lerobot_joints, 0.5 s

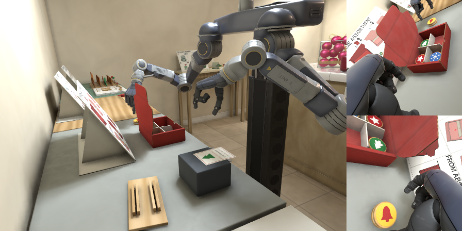R joints 72 49 -63 92 74 -87 -50, 467 -310 81, 4 -3 -100, 58 82 0, 49, tips 15 3 125, 15 91 126, 6 43 74, -10 40 66, -22 39 59. L joints 92 51 -74 133 88 -79 -22, 337 175 179, 14 -18 -97, -56 80 -23, 37, tips 15 -11 124, 15 -82 125, 6 -43 74, -10 -40 66, -21 -39 59. Torso joints 566. Base. Camera 715 831 397, -35 -89 -30, -92 38 -6
{"right_j1.pos": 72.0, "right_j2.pos": 49.4, "right_j3.pos": -62.6, "right_j4.pos": 92.4, "right_j5.pos": 74.2, "right_j6.pos": -86.5, "right_j7.pos": -49.8, "right_grip.pos": 51, "right_thumb_x.pos": 14.8, "right_thumb_y.pos": 3.3, "right_thumb_z.pos": 124.5, "right_index_x.pos": 15.3, "right_index_y.pos": 90.6, "right_index_z.pos": 125.5, "right_middle_x.pos": 6.2, "right_middle_y.pos": 43.5, "right_middle_z.pos": 74.2, "right_ring_x.pos": -10.0, "right_ring_y.pos": 40.4, "right_ring_z.pos": 65.7, "right_little_x.pos": -21.8, "right_little_y.pos": 39.1, "right_little_z.pos": 59.1, "left_j1.pos": 92.0, "left_j2.pos": 51.4, "left_j3.pos": -74.1, "left_j4.pos": 133.0, "left_j5.pos": 87.7, "left_j6.pos": -79.3, "left_j7.pos": -22.0, "left_grip.pos": 38, "left_thumb_x.pos": 14.8, "left_thumb_y.pos": -11.0, "left_thumb_z.pos": 124.2, "left_index_x.pos": 14.9, "left_index_y.pos": -82.1, "left_index_z.pos": 125.3, "left_middle_x.pos": 6.2, "left_middle_y.pos": -43.3, "left_middle_z.pos": 74.2, "left_ring_x.pos": -9.8, "left_ring_y.pos": -40.2, "left_ring_z.pos": 65.8, "left_little_x.pos": -21.1, "left_little_y.pos": -39.2, "left_little_z.pos": 59.4, "t1.pos": 565.8, "forward.pos": 0.0, "left.pos": 0.0, "turn_left.pos": 0.0}

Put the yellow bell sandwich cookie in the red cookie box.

{"right_j1.pos": 73.4, "right_j2.pos": 43.8, "right_j3.pos": -65.6, "right_j4.pos": 89.9, "right_j5.pos": 69.9, "right_j6.pos": -82.7, "right_j7.pos": -55.0, "right_grip.pos": 51, "right_thumb_x.pos": 14.9, "right_thumb_y.pos": 3.2, "right_thumb_z.pos": 124.5, "right_index_x.pos": 15.2, "right_index_y.pos": 90.6, "right_index_z.pos": 125.5, "right_middle_x.pos": 6.2, "right_middle_y.pos": 44.1, "right_middle_z.pos": 73.9, "right_ring_x.pos": -10.0, "right_ring_y.pos": 40.4, "right_ring_z.pos": 65.9, "right_little_x.pos": -21.4, "right_little_y.pos": 39.2, "right_little_z.pos": 58.6, "left_j1.pos": 92.1, "left_j2.pos": 51.4, "left_j3.pos": -74.1, "left_j4.pos": 133.0, "left_j5.pos": 87.7, "left_j6.pos": -79.3, "left_j7.pos": -22.0, "left_grip.pos": 38, "left_thumb_x.pos": 15.0, "left_thumb_y.pos": -10.5, "left_thumb_z.pos": 124.1, "left_index_x.pos": 14.9, "left_index_y.pos": -82.2, "left_index_z.pos": 125.3, "left_middle_x.pos": 6.2, "left_middle_y.pos": -43.5, "left_middle_z.pos": 73.6, "left_ring_x.pos": -9.8, "left_ring_y.pos": -40.2, "left_ring_z.pos": 65.6, "left_little_x.pos": -21.3, "left_little_y.pos": -39.2, "left_little_z.pos": 58.7, "t1.pos": 565.8, "forward.pos": 0.0, "left.pos": 0.0, "turn_left.pos": 0.0}
